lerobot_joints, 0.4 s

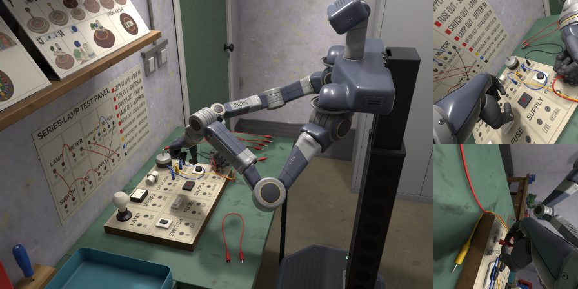R joints 10 62 -72 59 112 -70 -139, 499 125 60, 31 67 -67, -91 42 0, 0, tips 18 36 107, 19 57 107, 6 45 62, -10 43 55, -22 42 51. L joints 52 63 -54 91 61 -85 -4, 554 263 159, 0 0 -100, -91 43 0, 9, tips 18 -30 107, 18 -65 108, 6 -44 74, -10 -40 66, -22 -39 60. Torso joints 576. Base. Camera 79 1294 874, 29 -82 -50, -95 -30 -5
{"right_j1.pos": 10.1, "right_j2.pos": 62.2, "right_j3.pos": -71.5, "right_j4.pos": 58.8, "right_j5.pos": 112.5, "right_j6.pos": -70.1, "right_j7.pos": -138.6, "right_grip.pos": 0, "right_thumb_x.pos": 18.0, "right_thumb_y.pos": 35.7, "right_thumb_z.pos": 106.8, "right_index_x.pos": 18.6, "right_index_y.pos": 56.7, "right_index_z.pos": 107.3, "right_middle_x.pos": 6.0, "right_middle_y.pos": 45.2, "right_middle_z.pos": 62.5, "right_ring_x.pos": -10.0, "right_ring_y.pos": 43.2, "right_ring_z.pos": 55.4, "right_little_x.pos": -21.9, "right_little_y.pos": 42.0, "right_little_z.pos": 50.8, "left_j1.pos": 52.2, "left_j2.pos": 63.1, "left_j3.pos": -54.1, "left_j4.pos": 91.0, "left_j5.pos": 61.0, "left_j6.pos": -85.2, "left_j7.pos": -3.8, "left_grip.pos": 10, "left_thumb_x.pos": 17.7, "left_thumb_y.pos": -29.7, "left_thumb_z.pos": 106.7, "left_index_x.pos": 17.5, "left_index_y.pos": -64.5, "left_index_z.pos": 107.8, "left_middle_x.pos": 6.4, "left_middle_y.pos": -43.6, "left_middle_z.pos": 74.4, "left_ring_x.pos": -10.0, "left_ring_y.pos": -40.2, "left_ring_z.pos": 66.3, "left_little_x.pos": -21.6, "left_little_y.pos": -38.8, "left_little_z.pos": 59.5, "t1.pos": 575.9, "forward.pos": 0.0, "left.pos": 0.0, "turn_left.pos": 0.0}

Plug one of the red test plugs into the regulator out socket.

{"right_j1.pos": 10.2, "right_j2.pos": 62.8, "right_j3.pos": -72.2, "right_j4.pos": 59.1, "right_j5.pos": 111.8, "right_j6.pos": -70.9, "right_j7.pos": -136.4, "right_grip.pos": 0, "right_thumb_x.pos": 20.3, "right_thumb_y.pos": 43.4, "right_thumb_z.pos": 103.1, "right_index_x.pos": 20.6, "right_index_y.pos": 48.6, "right_index_z.pos": 103.1, "right_middle_x.pos": 6.0, "right_middle_y.pos": 44.4, "right_middle_z.pos": 63.2, "right_ring_x.pos": -10.1, "right_ring_y.pos": 43.5, "right_ring_z.pos": 55.2, "right_little_x.pos": -21.5, "right_little_y.pos": 42.0, "right_little_z.pos": 50.8, "left_j1.pos": 52.2, "left_j2.pos": 63.2, "left_j3.pos": -54.1, "left_j4.pos": 91.0, "left_j5.pos": 61.1, "left_j6.pos": -85.2, "left_j7.pos": -3.9, "left_grip.pos": 10, "left_thumb_x.pos": 17.7, "left_thumb_y.pos": -29.7, "left_thumb_z.pos": 106.8, "left_index_x.pos": 17.4, "left_index_y.pos": -64.3, "left_index_z.pos": 107.8, "left_middle_x.pos": 6.3, "left_middle_y.pos": -43.9, "left_middle_z.pos": 75.2, "left_ring_x.pos": -10.1, "left_ring_y.pos": -40.1, "left_ring_z.pos": 66.8, "left_little_x.pos": -21.1, "left_little_y.pos": -39.6, "left_little_z.pos": 58.8, "t1.pos": 575.7, "forward.pos": 0.0, "left.pos": -0.1, "turn_left.pos": 0.0}
